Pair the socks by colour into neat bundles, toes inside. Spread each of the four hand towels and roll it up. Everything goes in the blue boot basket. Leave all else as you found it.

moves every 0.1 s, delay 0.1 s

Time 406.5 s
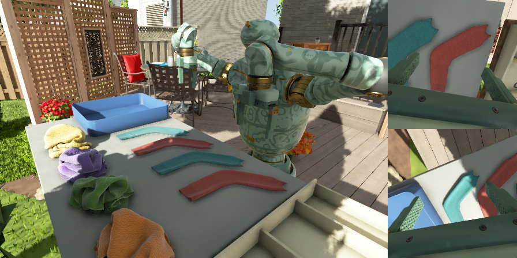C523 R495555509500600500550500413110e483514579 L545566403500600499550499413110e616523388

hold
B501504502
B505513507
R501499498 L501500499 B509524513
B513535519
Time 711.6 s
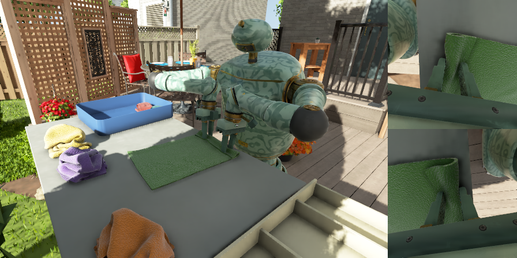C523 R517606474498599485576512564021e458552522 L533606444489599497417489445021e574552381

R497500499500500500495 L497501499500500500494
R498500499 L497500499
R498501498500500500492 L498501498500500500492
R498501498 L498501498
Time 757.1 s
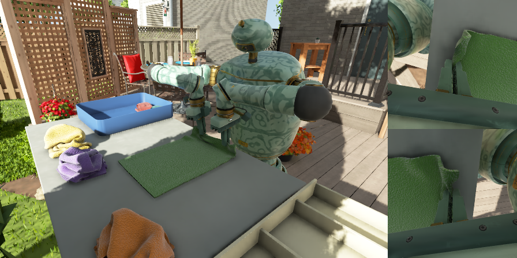C523 R511598470524597503565482574004e456543527 L530599444514598516423521440004e574539383

R488503491506499493500 L489502490505500493500
R488504492506499493500 L489504491505500492500
R490508494508499491500 L492508492507501490500
R494511496509498489500 L495511495508501490500
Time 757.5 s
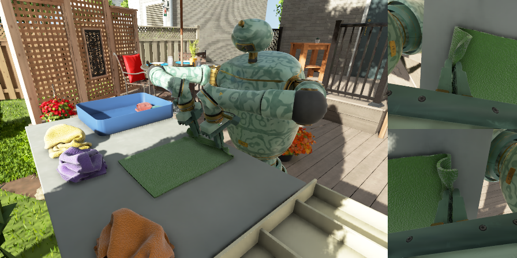C523 R505599466535593513560468573004e457546524 L525600440526593525426536443004e570543384

R500509500506499493500 L500510499505500493500
R505506505503500498500 L505506503502500497500
R507504507501499499500 L508503505
R506504505501499499510 L507503504500500499510
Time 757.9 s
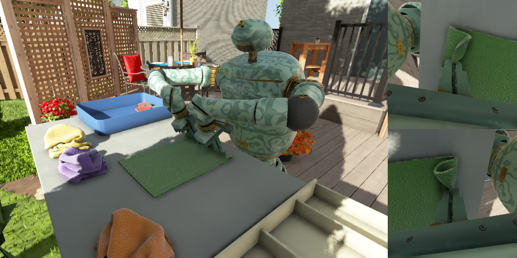C523 R506602466543588520556457571004e457549523 L525604440534589532429546446004e569546384

R502503502501500500505 L503502501500500499505
R498500499501500500506 L499500498500500499508
R496500498 L497498497
R496499497500500500514 L496498497499500500508
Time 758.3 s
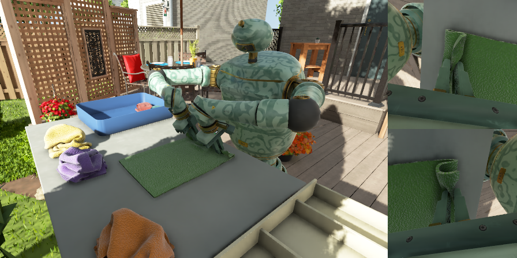C523 R506603466544588521555456571017e458549522 L526604440535588533430547446018e569546384

R496500497 L496498497
R495500497500500501505 L495498497499500500504
R493497495498501504500 L494495495498500503500
R493494494495501507500 L494492495495500507500
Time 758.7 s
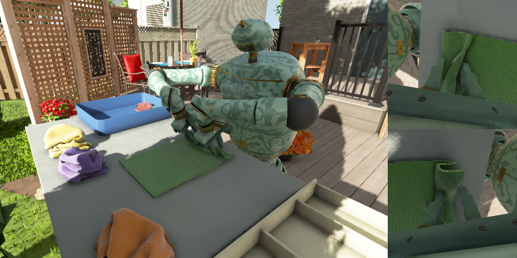C523 R504602465543588521555456571030e458547522 L524603439534589531430546446030e568545385

R499491499492502511500 L500491500492500510500
R506490506490502513504 L507490506490500513504
R510489508489502514500 L510490509489499514500
R511489507488502514500 L510490508488499514500
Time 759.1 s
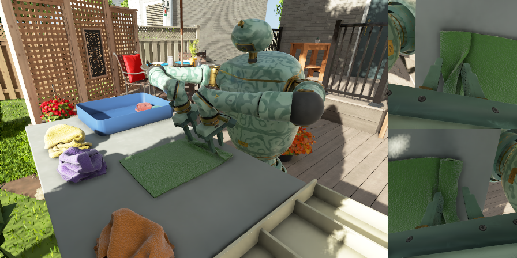C523 R504598465528596508563476574034e457542526 L524599439518596519424526441034e573539383

R510489507489502514500 L510490507488499514500
R509489507490502513500 L509490507490499513500
R506493505494501508500 L506494505494500508500
L502498502498500502503
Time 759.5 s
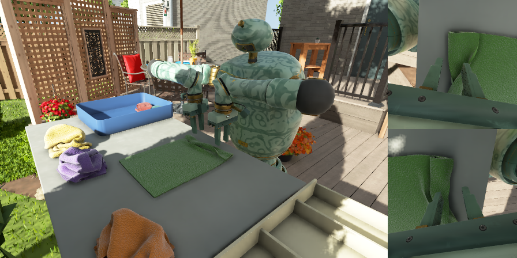C523 R508594468508599491568501574034e457537528 L528595442498600504422501438034e575533383

R500500500500500500500
hold
hold
hold
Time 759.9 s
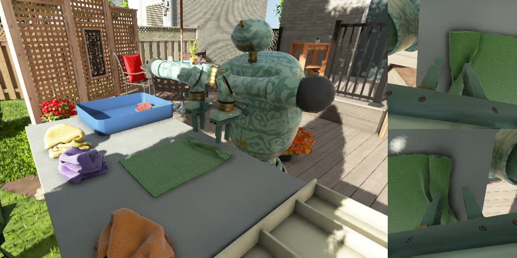C523 R508594468507599491568502573034e457537528 L528595442498600503422500437037e575533383

hold
R497506498498502503506 L499505498497500503503
R495511497495503506510 L498510497494500507508
R494513496494504507500 L498512497494500508500
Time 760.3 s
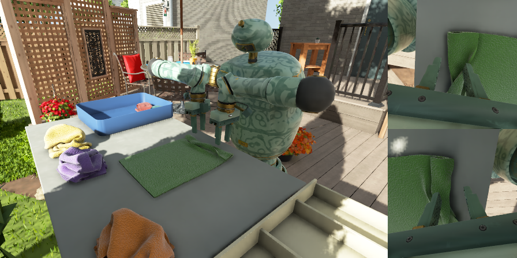C523 R507596467502599487569507572044e457538528 L528597442493600499422494438045e575534383

R494512496495504507500 L498512497494500507500
R496512498497502505500 L499513498496500505500
R499513500 L500513500
R500513501 L501513500
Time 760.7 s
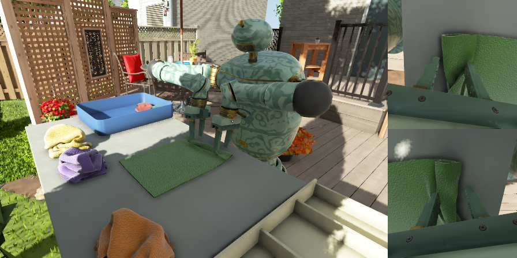C523 R505602466495598482571516569044e457540527 L527603441486599493423484438045e573537383

R500512500500500500492 L501512500500500500491
R499507499499500502500 L499507499499500501500
R498502498497501503492e501496498 L497502498498500503492
R496501497497501504500 L496500497497500504500
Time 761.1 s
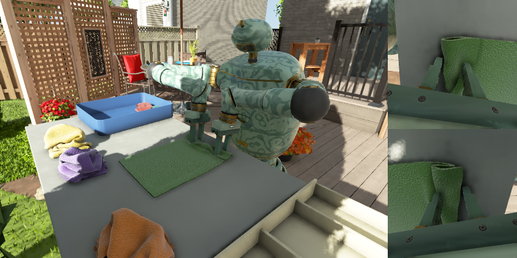C523 R505605466493598480571519568028e457541526 L526606440483598492423482439028e573539383

R496501497497500504492 L496500497497500503492
R496501497 L497500497498500502500
R497500498499500502493 L497500498498499502494
R497500498499501502500 L497500498498499502500
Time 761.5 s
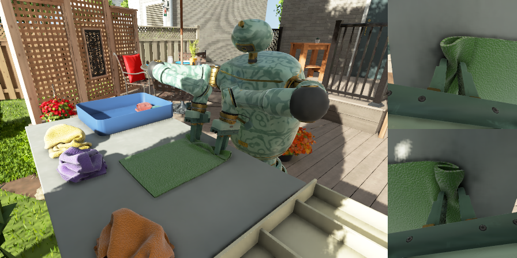C523 R503605465488597477570524567015e457540525 L525606439479597488424476439015e572539383

R497500498499500502494 L498500498499500502494
R497500498499500501500 L498499498
R499500499500500500494 L499499499500500500497
R499500500500500500500
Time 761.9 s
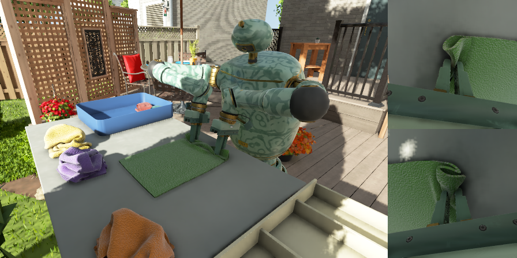C523 R502605464487596476570526566009e457539525 L524606438478597487425475439006e573539383

L499500500
hold
hold
R500501500500500500504
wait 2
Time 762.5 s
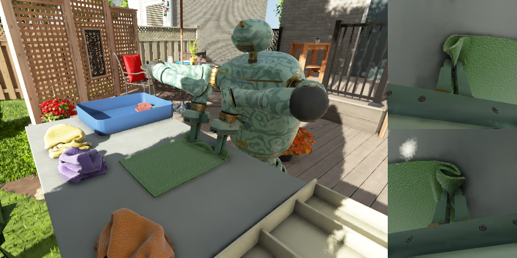C523 R502605464487596476570527566009e457539525 L524606438478597487425475439006e572539383

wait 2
R499497500503500496500 L500496499502500497500
R498493500506499493500 L499492499505501493500
R498491499507499492500 L499491499507501492507
R498490499507499492500 L499491499507500492500
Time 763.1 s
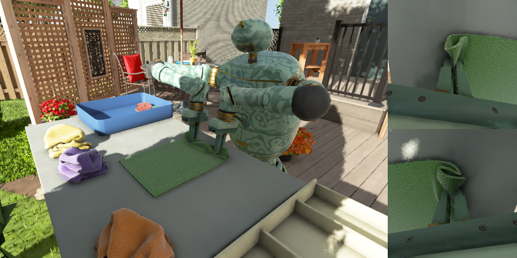C523 R501603463495598482571516568009e457539527 L523603438486599493423485438006e574538383

R497490498508499491500 L497491497507500491500
R496492497508499490500 L496492496508500490500
R496492497508499490500 L495492496508500490500
R496492497508499490500 L495492497508501490500
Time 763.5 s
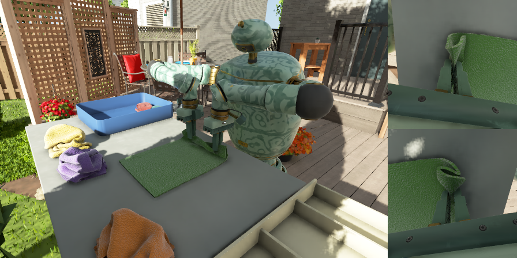C523 R500599462510599495571497571009e457539527 L521600436501600505422503438006e574537383

R496496497508499490500 L495496497508501490500
R496501497508499490500 L495500496508500490500
R496503497508499490500 L495502495508500490500
R495503497508499490500 L496503496508501490500
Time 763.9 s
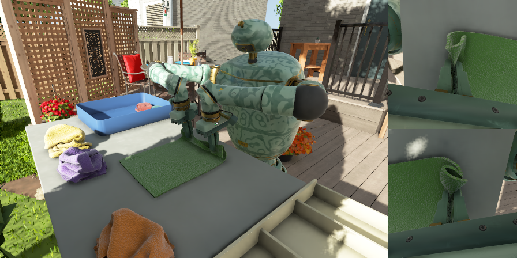C523 R498598460525596507568477570006e457541524 L519599434516597517423523440006e571539384

R495506497509498489500 L496506496510501489500
R495510496510498487500 L495509496511500487500
R497509497510498488500 L496508498510500487500
R499504500508499491510 L498504500508501490510
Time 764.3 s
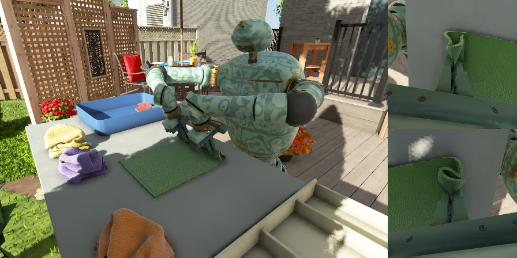C523 R496602459542588522559455567006e459545517 L517602433534589531430546446006e565544386

R499500500504500495508 L499501499504501495508
R497499498501500499509 L498499497501500499508
R496498497 L496497497
R496497496500500500519 L496497497499500500521
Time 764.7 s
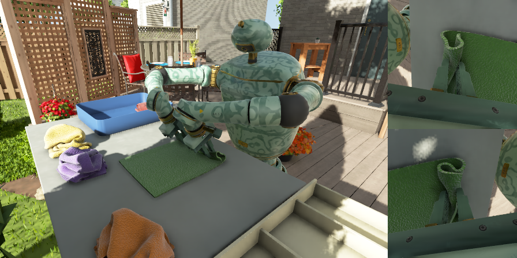C523 R495602458546585526557450565025e460546515 L516602432538586535432551448014e563544388

R496497496500500500500 L496497497
R496497497499500501504 L496496496499500501525
R494491495496500505500 L494491495496500505500
R493486495493501509504 L493487494493499509504
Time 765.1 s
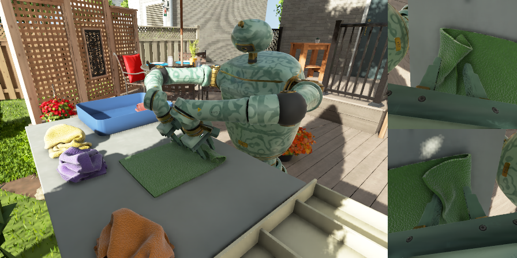C523 R492600456544587524558453566039e461544515 L513600430536588532430548447039e563543388

R498489498491502511500 L499489499491499511500
R503494502491502512504 L504494503491499512504
R506496504491501512500 L506496505491500512500
R506496505490501512504 L506496505490500512504
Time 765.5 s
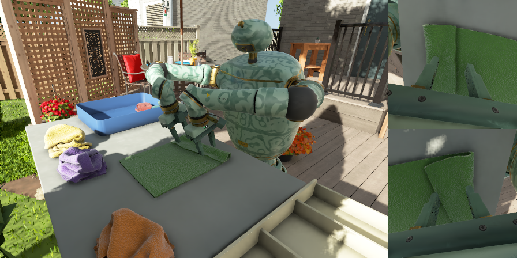C523 R493596456528596510566473570047e459540520 L514597430519596520424527441047e569539385

R505495505490502512500 L506496505490499512500
R506495505491502511504 L506496505491499511504
R507495504491501511500 L506496504491500511500
R505495504491501511500 L505496504491500511500
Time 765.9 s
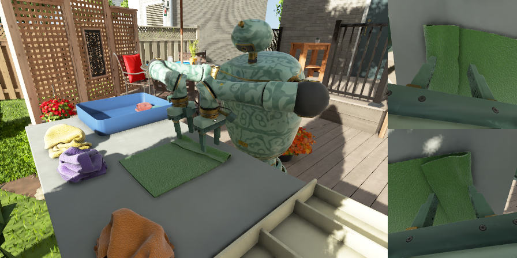C523 R495595458510599495571496570055e458537526 L516596432501600505422504438055e573535383

R503496503495501507500 L503496503494499507500
hold
R501500500500500500500 L501500500
hold
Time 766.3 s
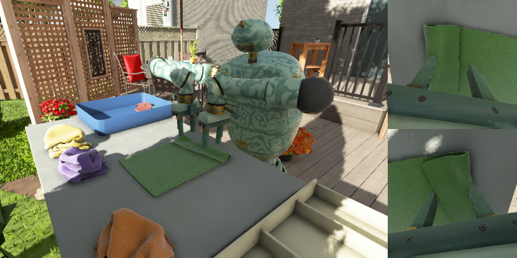C523 R496594459504599490572504570055e458535527 L517595432495600500422496437055e574534383

hold
hold
R500500500 L500500500
hold
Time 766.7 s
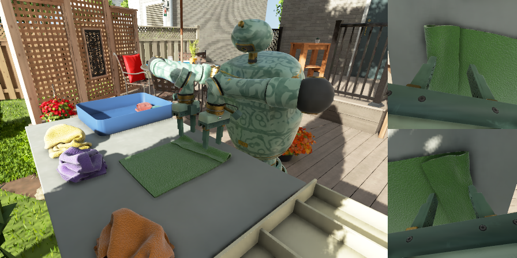C523 R496594459504599490572504570055e458535527 L517595432495600500422496437055e574534383

L500501500
hold
hold
hold
R492503495500500501483 L496502497500500500483
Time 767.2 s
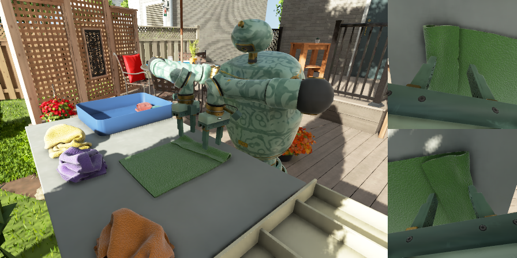C523 R496594459504599490571504570055e458535527 L517595432495600500422496437055e574534383

R484506488500500501466 L492505493500500501466
R481507486 L490507492
R482507486499500501487 L490506492499500501486
R482507486 L490505493
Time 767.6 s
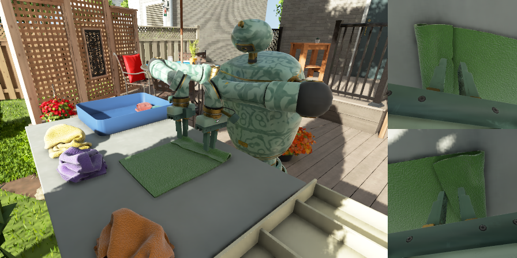C523 R489597453503599490571504570007e458537525 L513598429494600500422496437008e573537383

R483507487499500501500 L491506493
R490510492499500501500 L495510496
R498513498 L499513499
R501514501e500504499 L501514501
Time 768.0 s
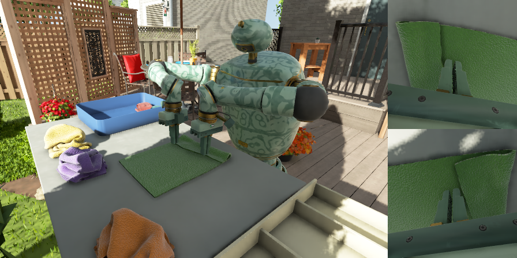C523 R483601449502599489571506570005e458540523 L510602427494600500422495437004e572540383

R502513502e500504500 L502513502
R506507505 L505508504
R510502508 L507502505
R512499510500500500497 L508500506
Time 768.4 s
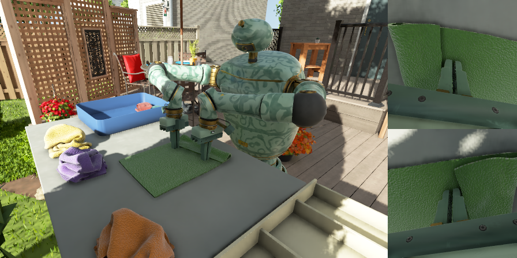C523 R485605450502599489571506570005e458541524 L511606428494600500422495438004e572542383

R513499510 L508499506
R513500509500500500507 L508499506
R512500509 L508500507
R512499510 L508500507e501503499
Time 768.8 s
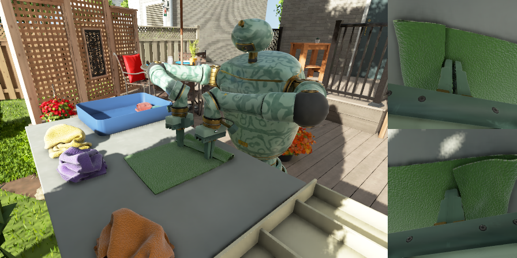C523 R490605454502599489571506570004e457541525 L515606431494600500422495437004e573542383

R512499510 L508499506
R512500510 L508499506
R513500510 L507499506
R513500509 L507500507
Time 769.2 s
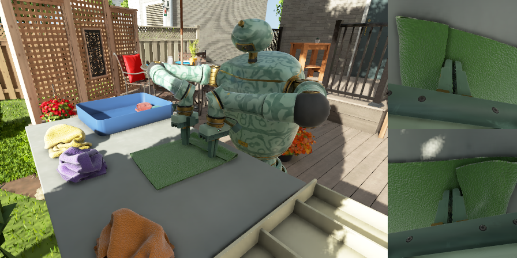C523 R495605459502599489571506570004e457541526 L518606433494600500422495437004e574542382

R511498508 L507498506
R506487505 L504487503
R502478502500500500512 L501477501500500500512
R504480503 L504480503
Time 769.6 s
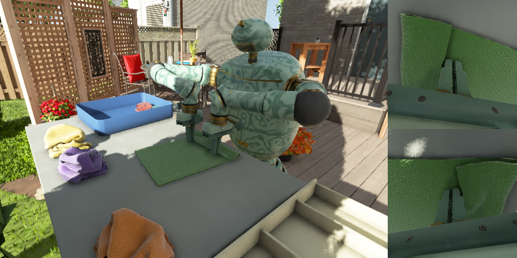C523 R499602461502599489571507570009e457539527 L520603435494600500422495438005e574538383

R508488507500500500512 L508488507499500500512
R511491508 L511492509499500501500
R511491508499500501512 L512492509500501501512
R512491509 L511491509
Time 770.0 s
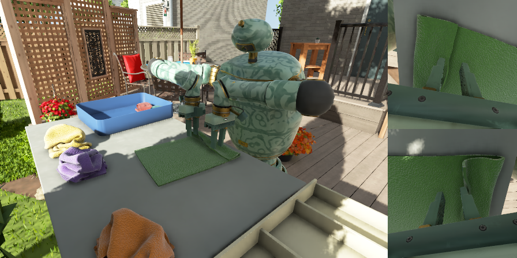C523 R502596464502599488571507570040e457536528 L523597438493600499422493438039e575534383

R511492509 L510492509499500500500
R506495505 L506495506
R502498502 L503498502
hold
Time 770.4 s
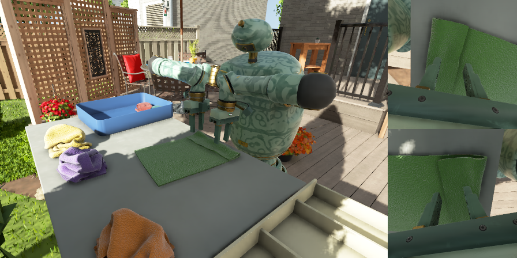C523 R506594467501599488571508570040e458535528 L527594441492600498422493438040e575531384

hold
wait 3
L500499501
hold
hold
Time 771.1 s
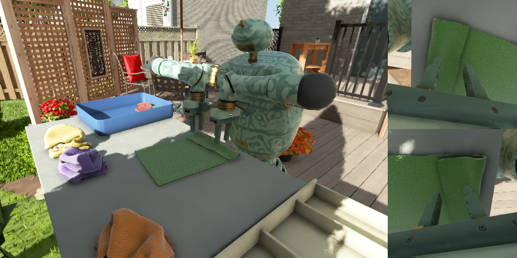C523 R506594467501599488571508570040e458535528 L527594441492600498422493438040e575531384

hold
R498505498502500497492 L498505498503500497492
R495510496505500494484 L496510496506500494484
R494513495506499492500 L494513494506500493500
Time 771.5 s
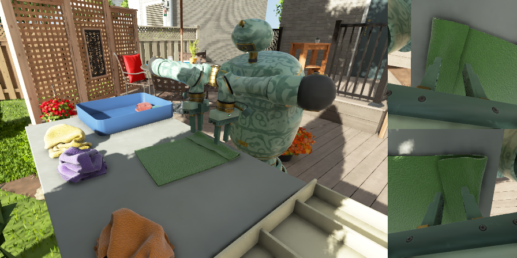C523 R505596466505600492572502570024e457537528 L526597440497600503422499438024e575534383

R495512495506499492492 L494512494506500493492
R495512496505499493500 L495512496506500493500
R495511496505499493500 L495512496505500494500
R496509497 L496509497503500496500
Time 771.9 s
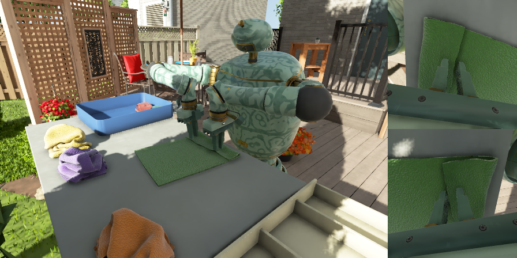C523 R502601464517599500570488571016e457542526 L523602438508599511422513438016e574540383

R499506499501500499500 L499505499
R501504501e500498500 L501504501
R501504501 L501504501
R501504500 L500504500
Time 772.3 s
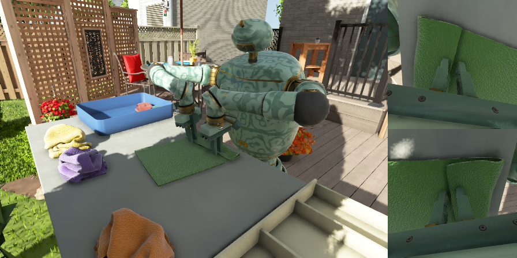C523 R502604463518598501569486571016e457543526 L523605437509599512423515438016e573542383

R501504500 L500504500
R500502501
hold
hold
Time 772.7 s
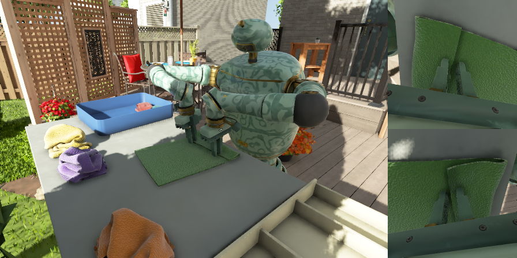C523 R502605463518598501569486571016e457543526 L523606437509599512423514438016e573543382

hold
R501501500
L501501500
R500501500 L501502500500501500500
R500501500501500499500
hold
L500502500500500499500
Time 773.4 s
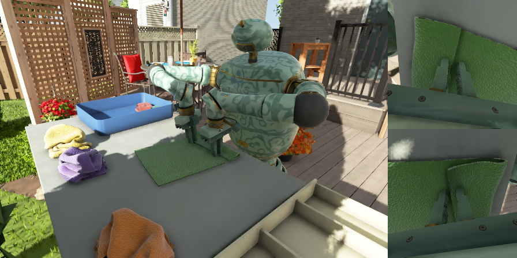C523 R502605463519598502569485570016e457544525 L523606437509599512422514439016e573543382

R500501500500500500504 L501501500500500499503
R500501501499500501500 L501501501499500500500
R501501501498500502504 L501501501499500501506
L501501501499500502500
